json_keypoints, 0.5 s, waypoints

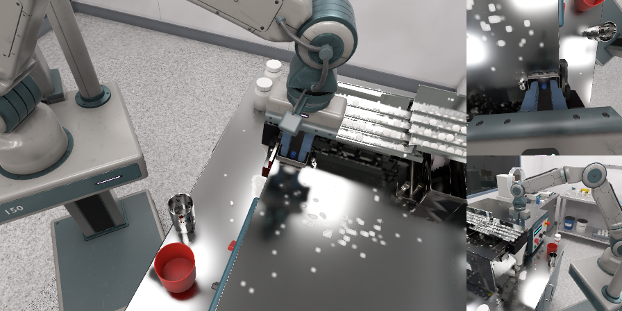R 388 460 1091, 0 0 -100, -71 -71 0, 20. Camera 679 205 1526, -57 27 -77, 41 91 2
{"arm": {"points": [388.8, 460.2, 1211.4, 402.3, 474.3, 1091.3, 374.2, 446.0, 1091.4]}}

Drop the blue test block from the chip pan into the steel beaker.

{"arm": {"points": [389.1, 459.9, 1208.0, 402.6, 474.1, 1088.0, 374.4, 445.8, 1088.1]}}
